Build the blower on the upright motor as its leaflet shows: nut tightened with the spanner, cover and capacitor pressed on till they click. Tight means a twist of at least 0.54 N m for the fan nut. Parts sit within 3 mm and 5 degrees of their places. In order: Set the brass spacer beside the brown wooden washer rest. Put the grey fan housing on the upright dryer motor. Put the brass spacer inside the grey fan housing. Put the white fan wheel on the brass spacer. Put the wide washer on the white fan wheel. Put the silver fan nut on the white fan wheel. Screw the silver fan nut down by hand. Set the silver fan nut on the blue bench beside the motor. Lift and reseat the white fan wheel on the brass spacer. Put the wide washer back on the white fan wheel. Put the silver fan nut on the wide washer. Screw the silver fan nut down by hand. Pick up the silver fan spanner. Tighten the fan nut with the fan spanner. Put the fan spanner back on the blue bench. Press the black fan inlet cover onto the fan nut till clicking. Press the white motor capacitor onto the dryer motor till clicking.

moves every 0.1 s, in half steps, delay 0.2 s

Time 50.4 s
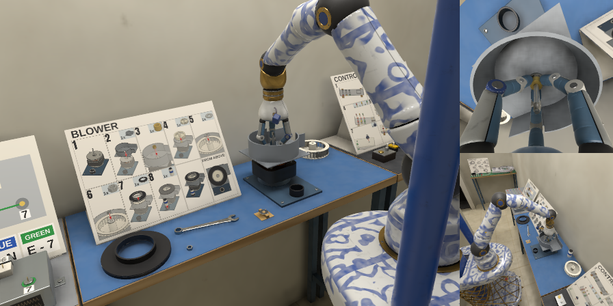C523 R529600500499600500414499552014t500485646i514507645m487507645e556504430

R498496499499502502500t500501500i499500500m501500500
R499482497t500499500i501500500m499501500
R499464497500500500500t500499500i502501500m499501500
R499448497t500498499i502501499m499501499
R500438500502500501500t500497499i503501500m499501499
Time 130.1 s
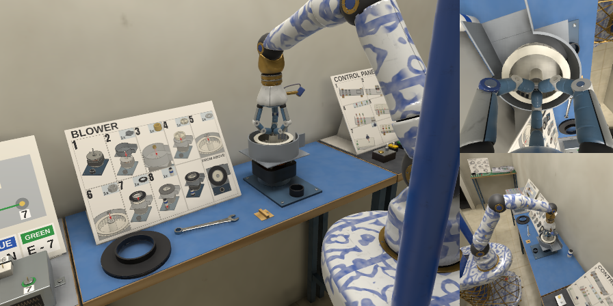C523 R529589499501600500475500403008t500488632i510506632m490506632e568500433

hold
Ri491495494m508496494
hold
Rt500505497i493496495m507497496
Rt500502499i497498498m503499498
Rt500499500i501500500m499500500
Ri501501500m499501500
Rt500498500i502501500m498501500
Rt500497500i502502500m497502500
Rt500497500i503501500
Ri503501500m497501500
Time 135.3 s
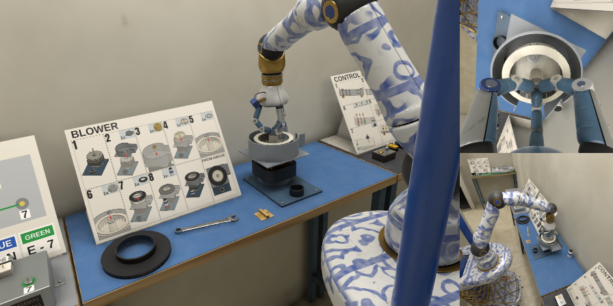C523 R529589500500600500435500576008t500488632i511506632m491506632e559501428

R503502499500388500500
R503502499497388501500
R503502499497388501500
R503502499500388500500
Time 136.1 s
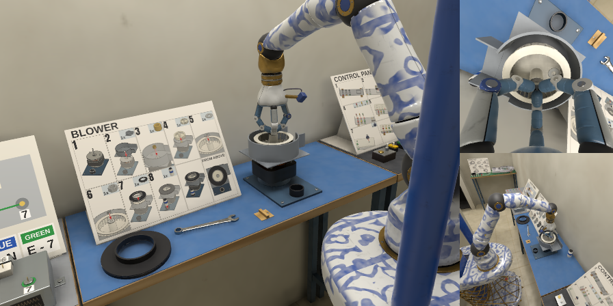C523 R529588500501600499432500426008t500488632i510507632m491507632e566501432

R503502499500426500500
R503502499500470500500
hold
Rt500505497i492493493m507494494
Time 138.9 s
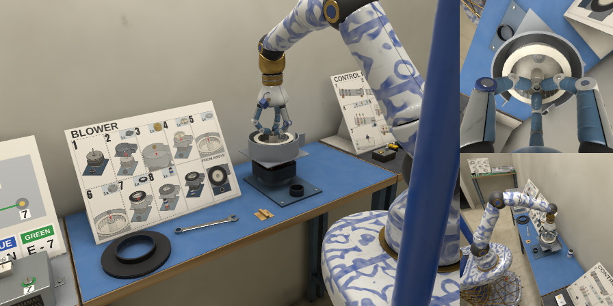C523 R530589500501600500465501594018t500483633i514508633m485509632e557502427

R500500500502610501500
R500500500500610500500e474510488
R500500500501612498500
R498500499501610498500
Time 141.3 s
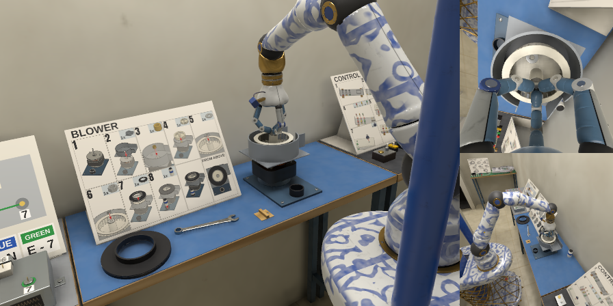C523 R529588500500600500448500585008t500488632i511506632m491506632e559501428

R503502499499386502500
R503502499499386502500
R503502499498388499500e510498506
R503502499498388499500
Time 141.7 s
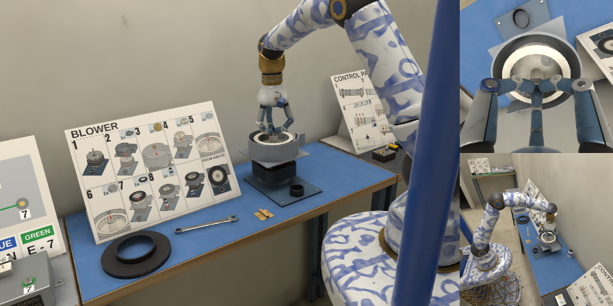C523 R529588500500600500400500507008t500489632i511507632m491507632e563501430

R503502499499388502500t500506497i492494494
R503502499499386502500
R503502499500386500500
R501502498500388500500
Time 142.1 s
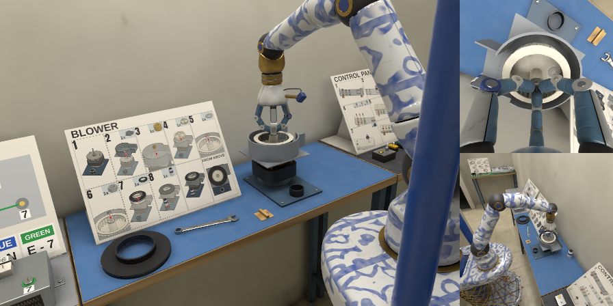C523 R529588500500600500429500429008t500489632i511507632m490507632e566500432

R501502498498392499500
R503502499498426499500
R503502499499468502500
hold
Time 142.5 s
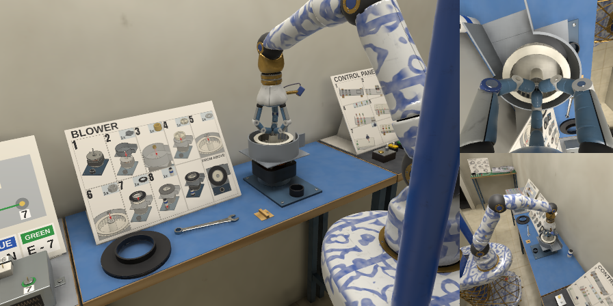C523 R529588500501600500486500401008t500489632i510507632m490507632e569500434

hold
R500500500500500500500
hold
hold
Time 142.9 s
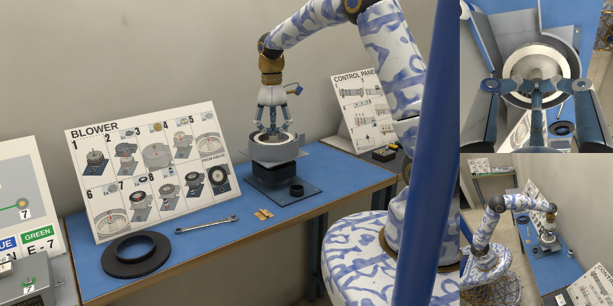C523 R529588500500600500487500401007t500489632i511506632m490506632e569500434

hold
Rt500505497m507493494
Rt500502498i496497497m504497497
Rt500499500i500500501m500501500
Ri501501500m499501500
Rt500498500i502501500m498501500
Rt500497500i503502500m498501500
Rt500496500i503502500m497502500
hold
Ri501500500m498501500
R500500500500530500500
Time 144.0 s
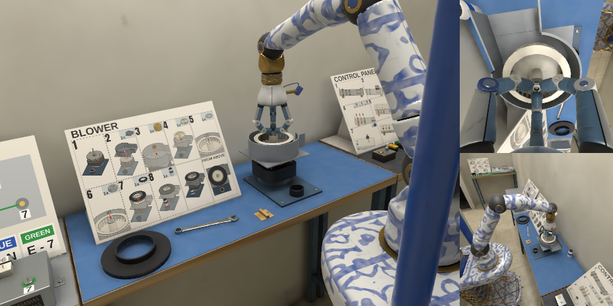C523 R529588500500600500487500401016t500484632i514508632m487508632e569500434

R503502499501576498500m499500500
R503502499501606498500
R502500501500614500500
R500500500500616500500
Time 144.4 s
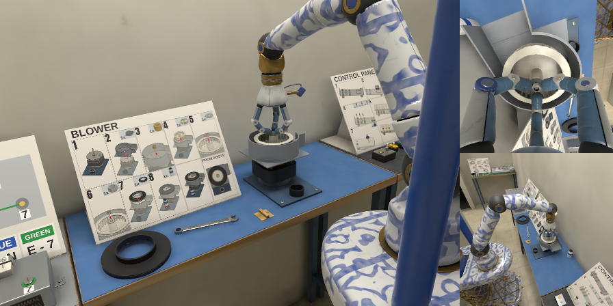C523 R529589499501600500443500418017t500483632i514508632m486509632e568500432

R500500500501616498500
R500500500501616498500
R500498500500614500500
R502498501500614500500e479502489
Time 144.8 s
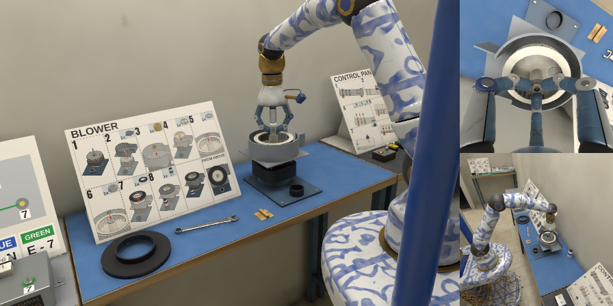C523 R529589500501600500402501481017t500483632i514508632m486509632e564500431

R500500500500616500500
R500500500500616500500
R502500501501616498500
R501500498501614498500
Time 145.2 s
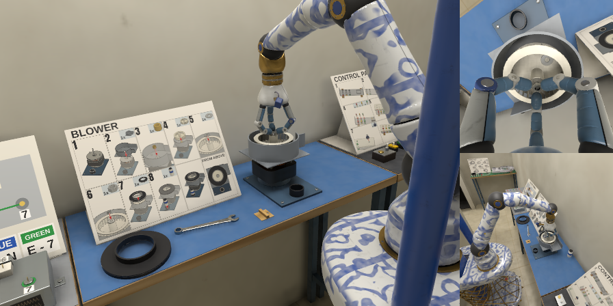C523 R529589500500600500422500563017t500483632i514508632m486509632e560501429

R499500497500614500500
R500500500500616500500
R502498501501616498500e474508488
R500498500503614499500
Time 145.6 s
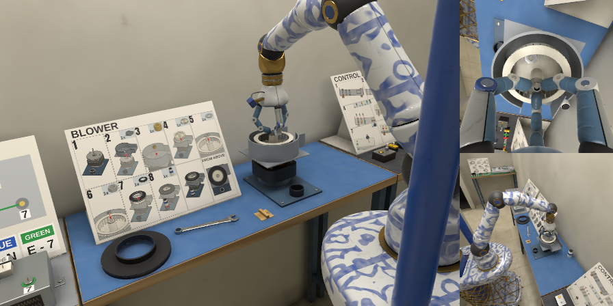C523 R530589499500600499498501600017t500483632i514508632m486509632e556502427

R498500499503614499500
R500500500500616500500
R499500502500616500500
R500500500501614498500
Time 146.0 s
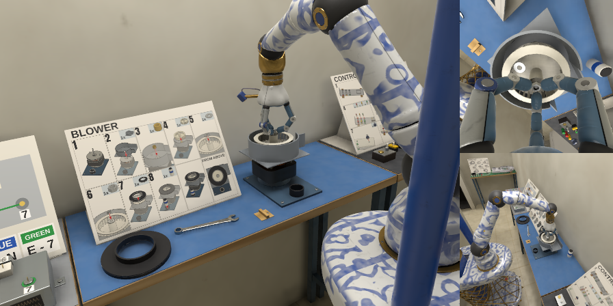C523 R530589500501600500582500557017t500483632i514508632m486509632e551504424

R500498500503614499500e468514487
R500500500502614501500
R500500500500614500500
R500500500500586500500t500505500i496498500m504497500
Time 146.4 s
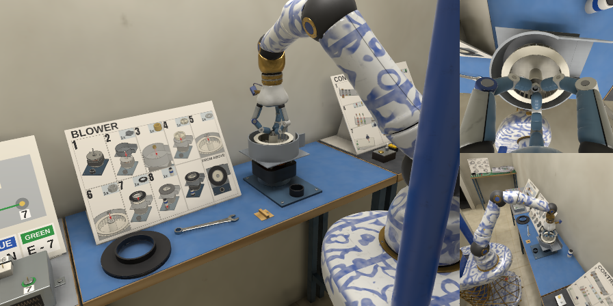C523 R529588500500600500597500474017t500483632i514508632m486509632e545506422

R500500500501538498500
hold
R500500500500500500500t500499500i496498500m499500500
hold
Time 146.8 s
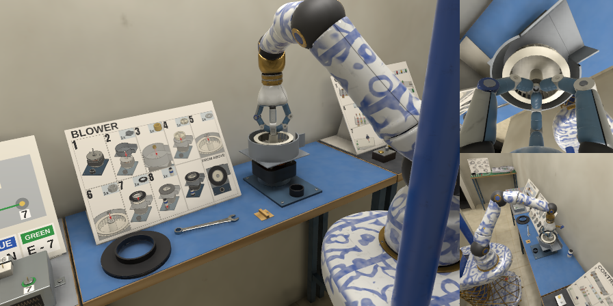C523 R529589500501600500580499440010t500487633i511506632m488507633e542508421

Rt500501500i499500500m502499499
R500500500t500504498i497498497m505497497
Rt500505498i496498497m507497497
R500500500500472500500t500504497i495497496m506496496
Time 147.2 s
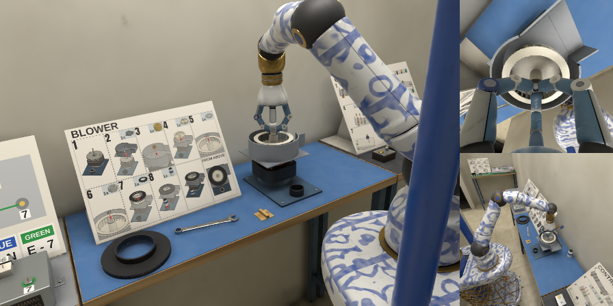C523 R529589500501600500580499440009t500488632i510506632m488507632e542508421

R500500500500428500500
R502500501500400500500t500503498i496498497m505497497
R502500501498392499500
R501500498498392499500i496498497
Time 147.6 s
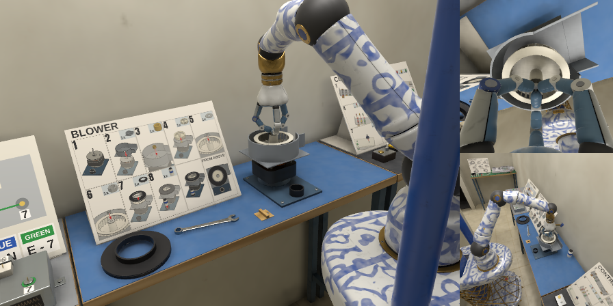C523 R529588500501600501598499481008t500488632i509506632m489506632e546506422

R501500498499394502500e522490507
R503500499499394502500
R503500499499392502500
R503502499498392499500
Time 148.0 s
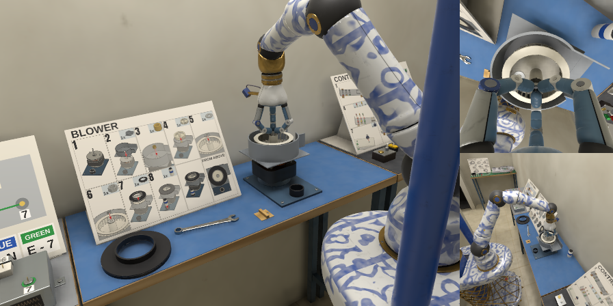C523 R529588500501600500575499566008t500488632i510505632m490506632e551504424

R503502499498392499500
R503502499499394502500
R503502499499394502500t500505497i494497496m505497496
R503502499500392500500
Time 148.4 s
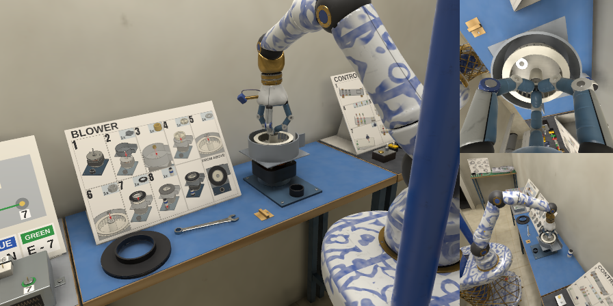C523 R529588499500600500504500600008t500488632i510506632m490506632e556502426

R502502501498392499500t500505497i492496495m506496496
R502502501497392501500t500506496m507496495
R504502500497394501500e512498507
R504502500500394500500
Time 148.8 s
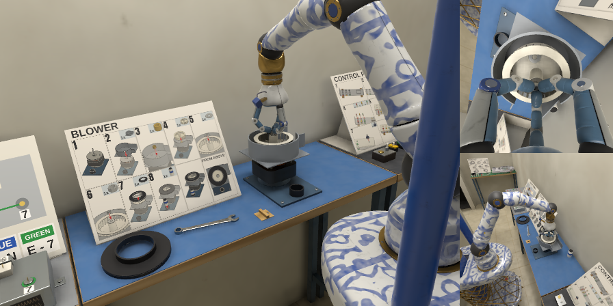C523 R529588499500600500437500578008t500488632i510506632m490506632e560501429

R502502501500392500500
R502502501497392501500
R502502501497392501500
R503502499500394500500
